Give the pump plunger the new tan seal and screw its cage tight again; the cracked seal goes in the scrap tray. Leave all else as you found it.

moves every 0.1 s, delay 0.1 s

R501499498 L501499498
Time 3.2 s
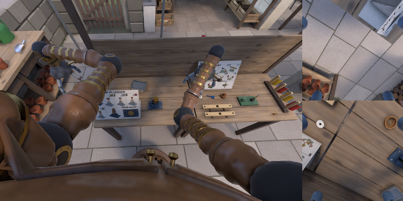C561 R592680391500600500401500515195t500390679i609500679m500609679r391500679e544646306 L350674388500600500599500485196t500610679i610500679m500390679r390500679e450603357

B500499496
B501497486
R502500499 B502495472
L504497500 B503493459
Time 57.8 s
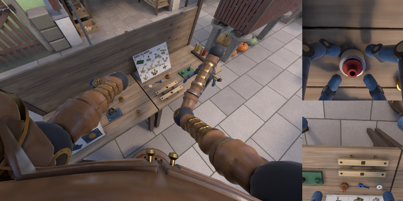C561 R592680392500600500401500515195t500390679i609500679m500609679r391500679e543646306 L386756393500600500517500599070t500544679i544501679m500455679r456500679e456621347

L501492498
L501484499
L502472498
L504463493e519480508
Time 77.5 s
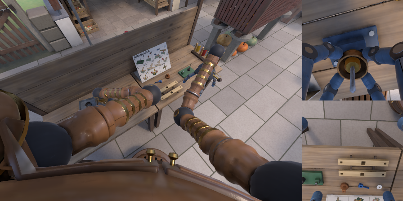C561 R592680392500600500401500515195t500390679i609500679m500609679r391500679e543646306 L410738358500600500542500591058t500539679i538500679m500461678r462500679e499624327

Lt500503500
Lt500502500
hold
L500495499
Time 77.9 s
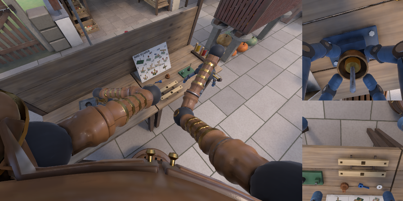C561 R592680392500600500401500515195t500390679i609500679m500609679r391500679e543646306 L410738358500600500542500591065t500543679i543500679m500458678r457500679e499624327

L500489499
L501478499
L500467499
L499463500
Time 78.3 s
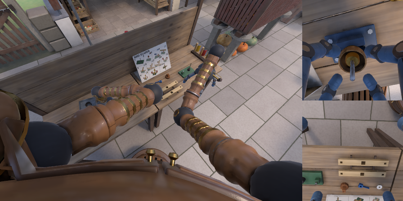C561 R592680392500600500401500515195t500390679i609500679m500609679r391500679e543646306 L410729358500600500542500591066t500543679i543500679m500458678r457500679e502620328

L498465502500501500500
L493475510500502500500
L486488520499503500500
L480502529499503499500
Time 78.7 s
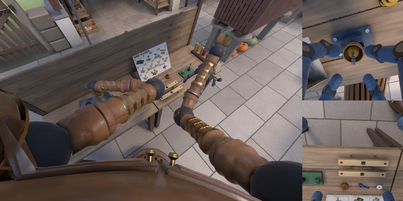C561 R592680392500600500401500515195t500390679i609500679m500609679r391500679e543646307 L406718363500600500544500590066t500543679i543500679m500458678r457500679e500616332

L475512535500502500500
L474518537501502500500
L475520537501503500500
L476522534501503500500
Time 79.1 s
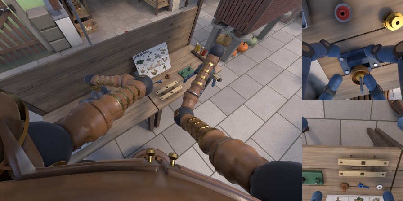C561 R592680392500600500401500515195t500390679i609500679m500609679r391500679e543646306 L396726379501600499548501588066t500543679i543500679m500458678r457500679e484619339

L479523531501503501500
L483525526502503501500e465509507
L487527521502503501500e467509505
L492522513502503500500
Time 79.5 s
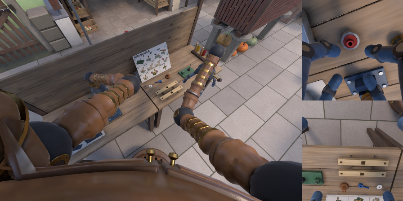C561 R592680392500600500401500515195t500390679i609500679m500609679r391500679e543646306 L387737391500600498552501586066t500543679i543500679m500458678r457500679e468623343

L497516505
L500508501
hold
L501499498
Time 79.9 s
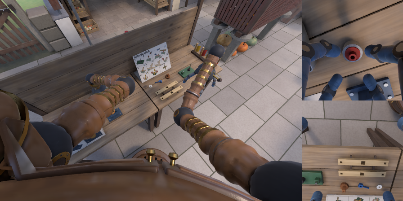C561 R592680391500600500401500515195t500390679i609500679m500609679r391500679e544646306 L386742393501600500553500585066t500543679i543500679m500458678r457500679e465625342

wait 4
L501498499
hold
hold
L501499499
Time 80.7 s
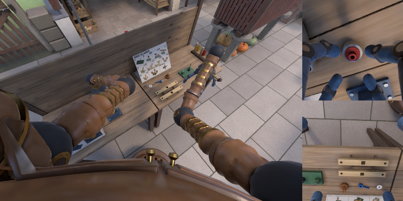C561 R592680392500600500401500515195t500390679i609500679m500609679r391500679e543646306 L386742393501600500553500585066t500543679i543500679m500458678r457500679e465625342

hold
L501500499t500496500i496500500m500503500r504500500
L501504499t500498500i496500499r503500499
L500509499t500500501i499500500m500500501r501500500
L500516499t500499500i499500500m500501500r501500500
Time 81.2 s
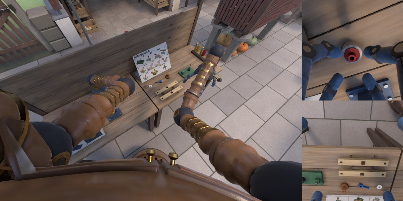C561 R592680392500600500401500515195t500390679i609500679m500609679r391500679e543646306 L386744393501600500553500585061t500541679i540500678m500460679r460500678e464627342

L500520498t500496498i494500498m500505498r506500498
L500520499t500499500i500500501m500501500r499500500
L500516499t500497499i496500499m500504499r503500499
L501510498t500495499i493500498m500508498r507500498
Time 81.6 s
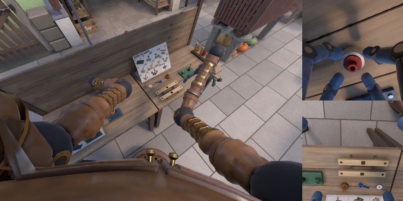C561 R592680392500600500401500515195t500390679i609500679m500609679r391500679e544646306 L386754393501600499553500585057t500539678i538500678m500462678r462500678e459631340

L502505499t500501500i500500501m500499500r498500501
Lt500502501i504500501m500497501r497500501
Lm500495502r496500502
L500499499t500501501
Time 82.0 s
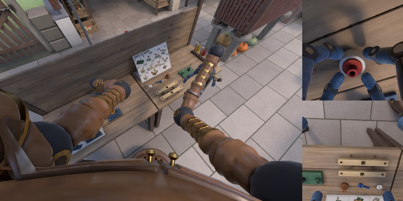C561 R592680392500600500401500515195t500390679i609500679m500609679r391500679e543646306 L386755393501600500553500585057t500538678i538500679m500462678r461500678e458631339

hold
hold
Lt500496500i496500500m500504500r504500500
L501498498t500495500m500505500r505500500
Lt500495500i496500500m500505500r505500500
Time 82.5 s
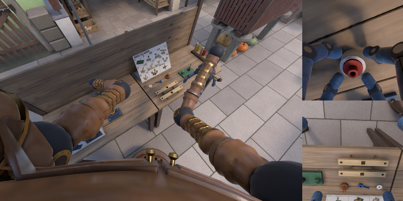C561 R592680392500600500401500515195t500390679i609500679m500609679r391500679e544646306 L386755393501600500553500585054t500537679i537500679m500463679r463500679e458631339

Lt500495500i496500500m500505500r505500500
Lt500495500i496500500m500505500r505500500
Lt500495500i496500500m500505500r505500500
Lt500500499i495500500m500505500r505500500
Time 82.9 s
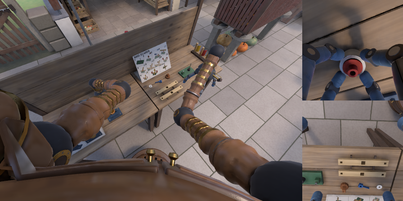C561 R592680392500600500401500515195t500390679i609500679m500609679r391500679e543646306 L386755393501600500553500585043t500531679i532500679m500469679r469500679e458631339

Lt500501499i495500500m500500499r500500499
Lt500495498i496500498m500506497r506500497
Lt500489496i490500494m500512494r512500494
Lt500485495i484500492m500518492r519500492
Lt500487494i483500492m500519491r519500491
L501496499
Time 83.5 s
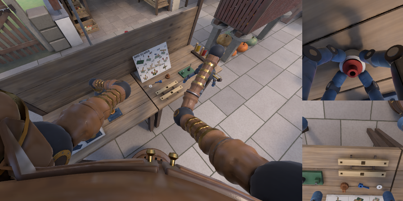C561 R592680392500600500401500515195t500390679i609500679m500609679r391500679e544646306 L386755393501600500553500585039t500529679i530500678m500470679r471500679e458631339

L501491499
L502482497e509492505
L504471493e519488505
L508463488e527487503
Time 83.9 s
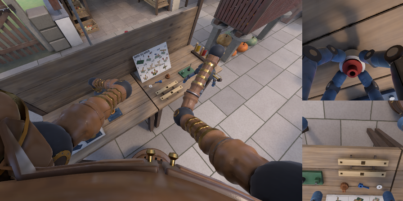C561 R592680391500600500401500515195t500390679i609500679m500609679r391500679e544646306 L387750392501600500553499585039t500529679i530500678m500470679r471500678e464628340

L513462481e532487500
L517463475e535487497
L520464471e536488494
L521466469e536488492
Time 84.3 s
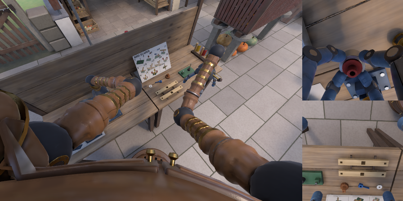C561 R592680391500600500401500515195t500390679i609500679m500609679r391500679e543646306 L392734384500600501553499585039t500529679i530500678m500470679r471500678e480623339

L521468467e535488491
L521469467e533488490
L521471467e531489489
L521476468e528490488
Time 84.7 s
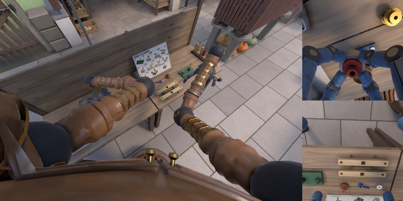C561 R592680392500600500401500515195t500390679i609500679m500609679r391500679e543646306 L402720370500600501553499585039t500529679i530500678m500470679r471500678e496617333

L519484470e524493487
L516493476e517496489
L510507484e507502493
L504515492e500506496
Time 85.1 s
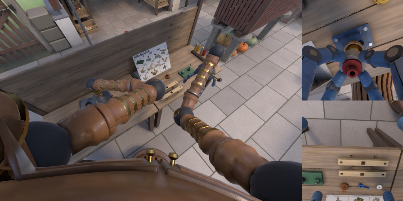C561 R592680392500600500401500515195t500390679i609500679m500609679r391500679e543646306 L409715359500600501553499585039t500529679i530500678m500470679r471500678e504616328

L500516496e496507498
L500511499e497504499
Le498502500
L500500498m498519491r518501491
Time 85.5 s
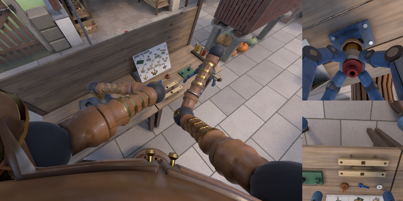C561 R592680392500600500401500515195t500390679i609500679m500609679r391500679e543646306 L410722358500600500553500585039t500529679i530500678m500470679r471500678e504619327

hold
hold
L500503500
L500508501
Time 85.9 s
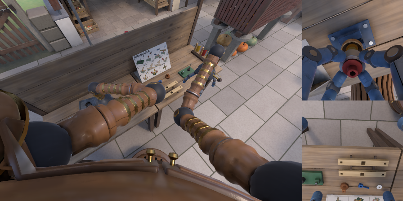C561 R592680392500600500401500515195t500390679i609500679m500609679r391500679e543646306 L410722358500600500553500585039t500529679i530500678m500470678r471500679e503619327

L500511500
L500511498
L500510498
L500508499
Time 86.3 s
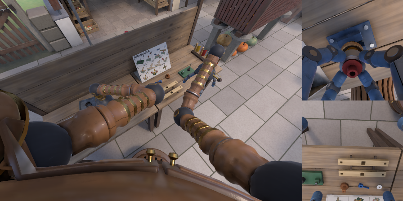C561 R592680392500600500401500515195t500390679i609500679m500609679r391500679e543646306 L410728358501600500553500585039t500529679i530500678m500470678r471500679e502622326

L500504499
hold
L501499498
hold
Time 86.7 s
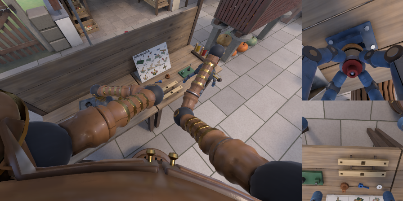C561 R592680392500600500401500515195t500390679i609500679m500609679r391500679e543646306 L410730358500600500553500585039t500529679i530500678m500470678r471500679e502622326

hold
hold
L500499499
L499500499
L499501499
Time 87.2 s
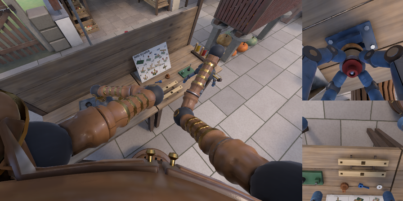C561 R592680392500600500401500515195t500390679i609500679m500609679r391500679e543646306 L410730358500600500553500585039t500529679i530500678m500470678r471500679e501622326

L500503499
L500503499
L500503499
L500503499i484501492m500518491
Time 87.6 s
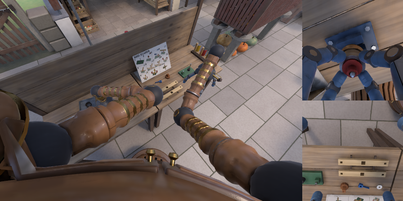C561 R592680392500600500401500515195t500390679i609500679m500609679r391500679e543646306 L410732358501600500553500585039t500529679i530500678m500470678r471500679e501623326

L500503499
L500503499
L500503499
L500502499
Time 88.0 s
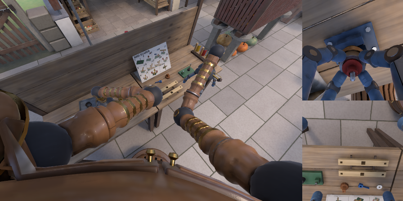C561 R592680392500600500401500515195t500390679i609500679m500609679r391500679e543646306 L410734358501600500553500585039t500529679i530500678m500470678r471500678e500624326

hold
hold
L500500499t500494497i492500496m499509496r509500496
Lt500499500i499500500m500501500r501500500
Lt500501500i501500500m500499500r499500500
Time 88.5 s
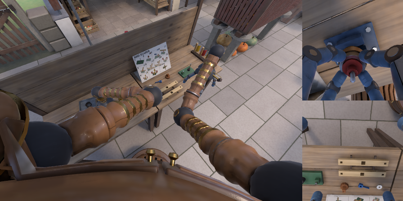C561 R592680392500600500401500515195t500390679i609500679m500609679r391500679e543646306 L409734358500600500553500585041t500530679i531500678m500470678r471500679e500624326

Lt500501500i501500500m500498500r498500500
Lt500502500i502500500m500498500r498500500
Lt500502499i502500499m500498499r497500500
Lt500504500i504500500m500496500r494500501
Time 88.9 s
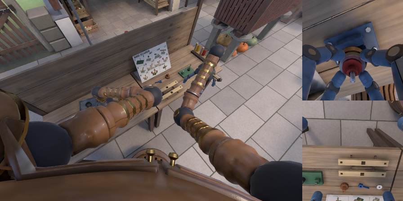C561 R592680392500600500401500515195t500390679i609500679m500609679r391500679e543646306 L410734358501600500553500585045t500533679i533500678m500468678r469500678e500624326

Lr493500501
Lr496500500
Lt500501500r499500500
L500496499
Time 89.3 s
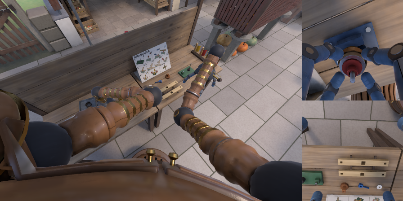C561 R592680392500600500401500515195t500390679i609500679m500609679r391500679e543646306 L410734358500600500553500585052t500536679i536500679m500464679r463500679e500624326

L500490499
L501479499
L501467499
L501466503500499500500
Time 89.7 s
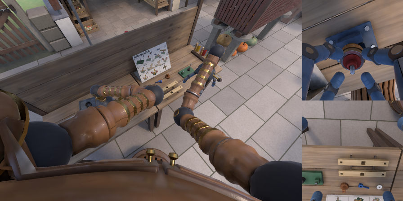C561 R592680392500600500401500515195t500390679i609500679m500609679r391500679e543646306 L410725358500600500553500585052t500536679i536500679m500464679r463500679e503621326

L503473511500496500500
L507485522499493500500
L511497536499492500500
L513507544500493500500
